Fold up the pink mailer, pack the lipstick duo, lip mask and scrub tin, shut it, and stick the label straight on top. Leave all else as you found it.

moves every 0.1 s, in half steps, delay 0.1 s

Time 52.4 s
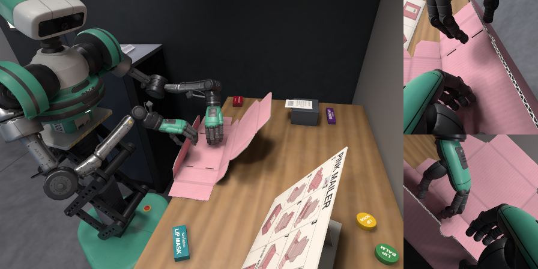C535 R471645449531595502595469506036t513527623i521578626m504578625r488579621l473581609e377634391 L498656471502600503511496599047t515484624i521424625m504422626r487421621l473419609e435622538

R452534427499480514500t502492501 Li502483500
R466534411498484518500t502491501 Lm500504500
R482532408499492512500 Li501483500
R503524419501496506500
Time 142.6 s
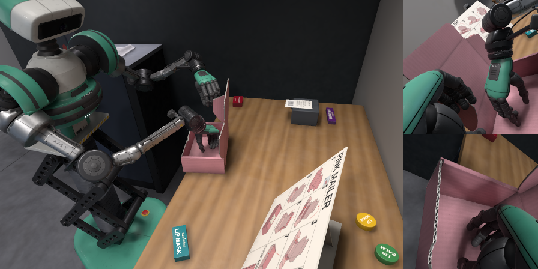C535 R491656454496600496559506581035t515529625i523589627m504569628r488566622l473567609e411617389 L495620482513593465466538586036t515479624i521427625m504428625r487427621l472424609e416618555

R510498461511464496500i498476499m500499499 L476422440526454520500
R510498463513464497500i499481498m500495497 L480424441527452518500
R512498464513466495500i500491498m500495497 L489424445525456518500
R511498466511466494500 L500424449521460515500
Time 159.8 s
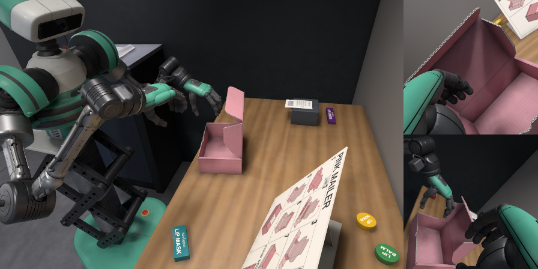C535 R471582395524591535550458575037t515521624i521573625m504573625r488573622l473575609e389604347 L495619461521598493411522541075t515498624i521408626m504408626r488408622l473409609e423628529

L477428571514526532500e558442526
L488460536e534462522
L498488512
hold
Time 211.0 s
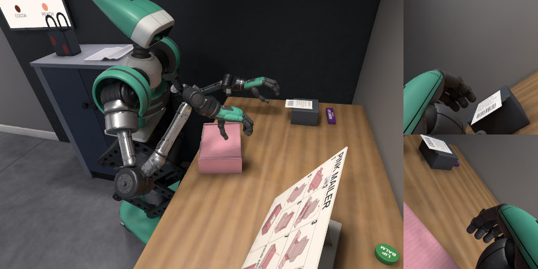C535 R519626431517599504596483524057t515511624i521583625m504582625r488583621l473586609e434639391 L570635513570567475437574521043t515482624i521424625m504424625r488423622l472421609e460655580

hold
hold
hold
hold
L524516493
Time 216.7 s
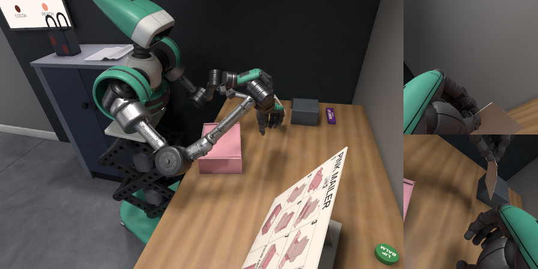C535 R547627437504600503550496587032t515524624i521571625m504571625r488571622l473573609e469624400 L559611482574567494433574505000t515459624i520448625m504449625r488453621l472451609e486649552

R500498500
hold
hold
hold
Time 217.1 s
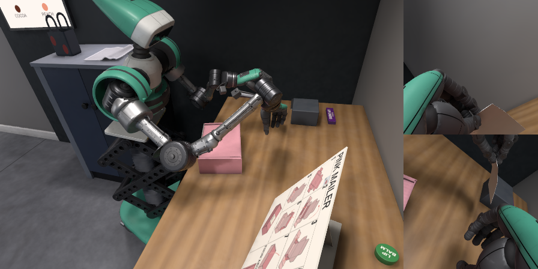C535 R549627438503600501542498591031t515524624i521570625m504570625r488571622l473573609e472623401 L559611482574567494433574505000t515460624i521449625m504449625r488453621l472451609e486649552

L500500502
R500500502
hold
hold
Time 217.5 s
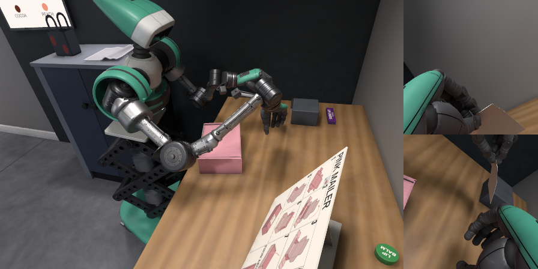C535 R550627438503600501542497591031t515524624i521570625m504570625r488571622l473573609e472623401 L559611482574567494433574505000t515460624i521449625m504449625r488453621l472451609e485650552

hold
B497499498
B487494493
B473488487
B460483480
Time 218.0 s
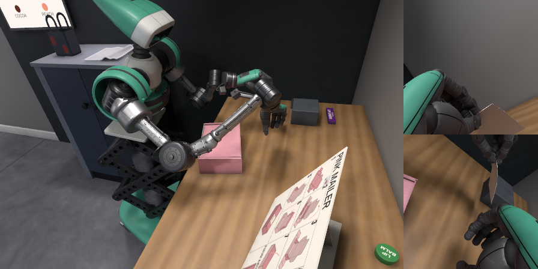C535 R548628437502600501543498590031t515524624i521570625m504570625r488571622l473573609e469623400 L558612481574567493433574506000t515460624i521449625m504449625r488453621l472451609e484650551

L486490497 B452480475
B447478473
B447478473
B452480475
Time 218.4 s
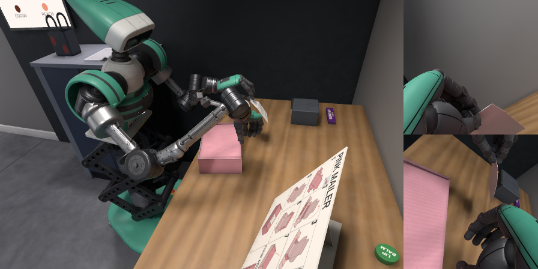C535 R523627425503600501549497587031t515524624i521570625m504570625r488571622l473573609e442623393 L535611468574567489434574510000t515460624i521449625m504449625r488453621l472451609e467649543

B462484480
B474489487
B487495494
hold
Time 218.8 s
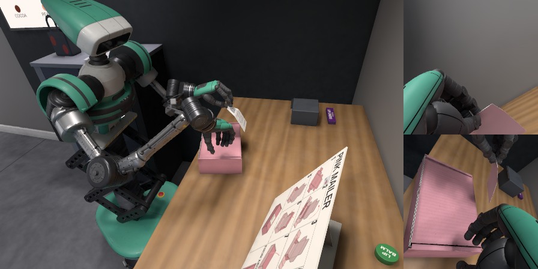C535 R501627416504600501553497585031t515524624i521570625m504570625r488571622l473573609e419623388 L516611458573566485435575514000t515460624i521449625m504449625r488453621l472451609e452650536

hold
hold
hold
hold
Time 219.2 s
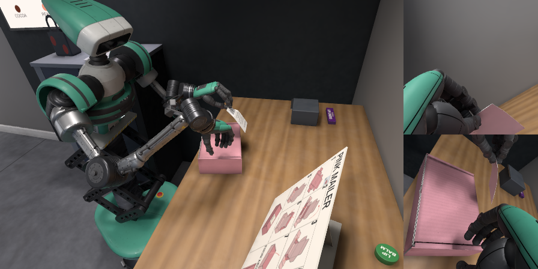C535 R500628415503600501554498584031t515524624i521570625m504570625r488571622l473573609e418623388 L516612457573567484434574514000t515460624i521449625m504449625r488453621l472451609e452650536

Lm500503499
hold
hold
hold
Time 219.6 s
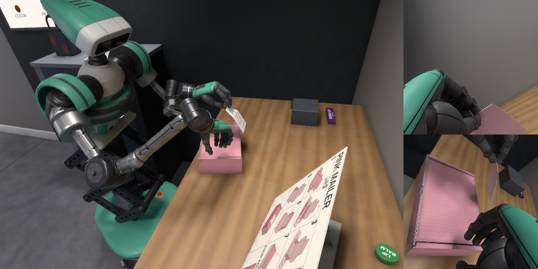C535 R500627415503600501554497584031t515524624i521570625m504570625r488571622l473573609e418623388 L515611457573567484435574514000t515460624i521449625m504448626r488453621l472451609e451650536

hold
R520500502498484502500 L462500466500492500500e524480472
R540500502497468504500 L434502437500484500500e535466442
R553500501497460505500 L446500446500486500500e524472446
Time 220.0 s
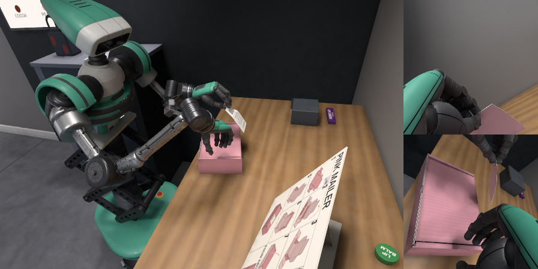C535 R501628415503600501551498586031t515524624i521570625m504570625r488571622l473573609e419622389 L513611455573567485434574513000t515460624i521449625m503448626r488453621l472451609e453648535

R549500500495462505500 L478500477
R530498502496474501500 L496500499500498500500
R511498504498490500500
hold
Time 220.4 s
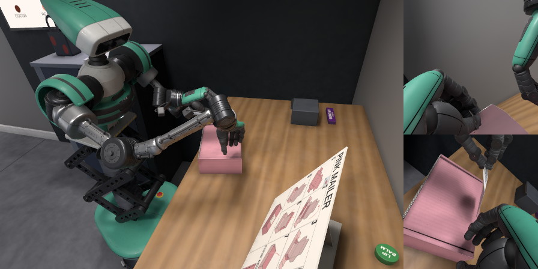C535 R510628416499600499528502596031t515524624i521570625m504570625r488571622l473573609e431611396 L506612449574567490434574508000t515460624i521449625m503448626r488453621l472451609e456645528

R498500498 L498498498
hold
hold
L502518500
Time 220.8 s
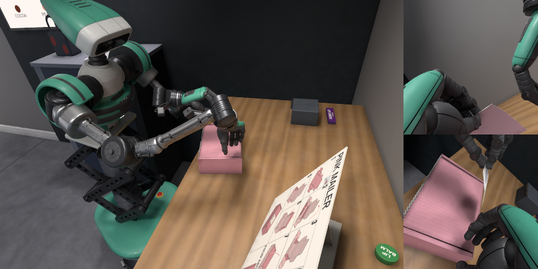C535 R510628415499600498527502596031t515524624i521570625m504570625r488571622l473573609e431611396 L506612449574567490434575508000t515460624i521449625m503448626r488453621l472451609e456645528

L500536500
L498544500
L494538501
L485534501
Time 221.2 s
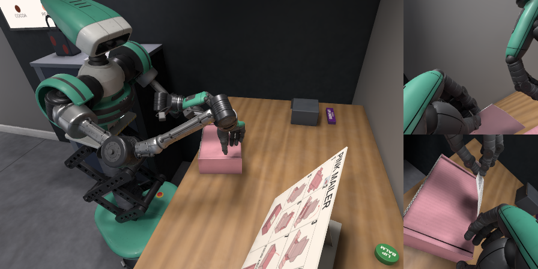C535 R510628415500600498527502596031t515524624i521570625m504570625r488571622l473573609e431611396 L506617449574567490434575508000t515460624i521449625m503448626r488453621l472451609e454647530

L479532502
L477530503
R499500504 L479530504e491508512
R501504523 L479532504e491506512
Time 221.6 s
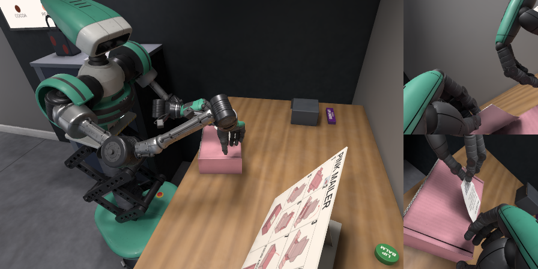C535 R510628415500600498527502596031t515524624i521570625m504570625r488571622l473573609e431611396 L503624449574566490434575508000t515460624i521449625m503448626r488453621l472451609e451650533

R505510544 L479532504
R507514555 L481532502
R507516557 L483534503
R507516557500498500500 L485536501
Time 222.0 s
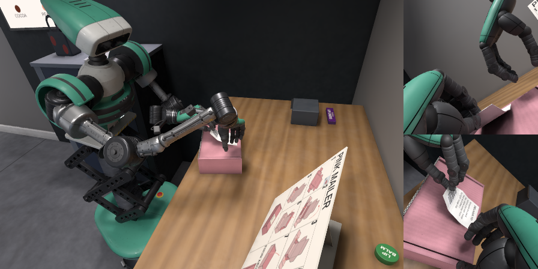C535 R511630423500600498527502596031t515524624i521570625m504570625r488571622l473573609e432613399 L498631449574566490434575508000t515460624i521449625m503448626r488453621l472451609e449651536

R507514553 L487534501
R503508535 L494522501502500502500
Lm501504498r501503498
hold
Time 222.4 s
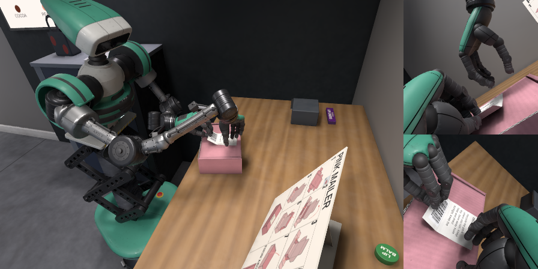C535 R512632433499600498526502596031t515524624i521570625m504570625r488571622l473573609e434615402 L496637450574567490434575509000t515460624i521449624m503449626r487451622l472451609e446653538

hold
hold
hold
R499490467 L506486499500498500500
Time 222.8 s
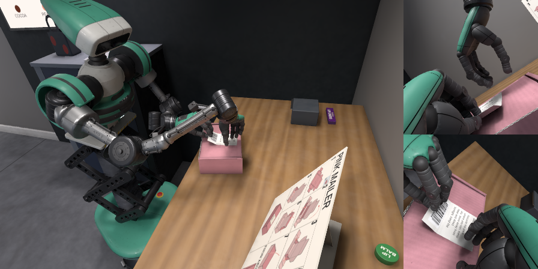C535 R512633433500600498527502596031t515524624i521570625m504570625r488571622l473573609e434615402 L496637450574567491434574509000t515461624i521450624m504449625r488452621l472451609e446653538

R498482432 L513472499
R496476413 L515464497e517488487
R495478419 L515464497t500489496m500503499r499500500
R494484450 L516464499
